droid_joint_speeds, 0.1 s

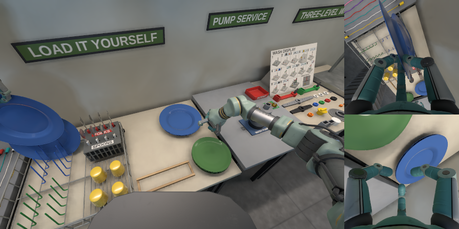R joints 61 37 -75 75 -120 61 147, 629 -181 857, 32 38 -87, 56 67 50, 43, tips 0 -29 132, 25 15 132, -25 15 133. L joints 105 68 -86 76 133 -136 -98, 482 570 1159, 5 15 -99, 91 41 11, 0, tips 0 9 145, 5 -2 145, -4 -4 145. Torso joints 436. Base. Head 0 46. Camera 107 3 1473, 69 0 -72, 0 -100 0

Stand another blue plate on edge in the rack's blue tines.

[0.00, 0.00, 0.00, 0.01, -0.01, 0.00, 0.01, 0.70, 0.000, 0.000, 0.000, 0.000, 0.000, 0.000, 0.000, 0.000, 0.000, -0.26, -0.06, -0.04, -0.06, -0.11, 0.15, -0.03, 0.75, 0.000, 0.000, 0.000, 0.000, 0.000, 0.000, 0.000, 0.000, 0.000, 0.000, 0.000, 0.000, 0.00, 0.00, 0.00]
